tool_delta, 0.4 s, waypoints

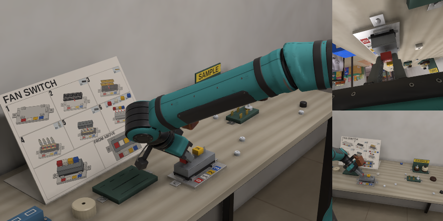R 34 646 1187, 46 71 54, -76 -1 65, 21. Camera 715, -1 39 92, 100 3 0

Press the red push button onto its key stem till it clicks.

R502500502500500500510
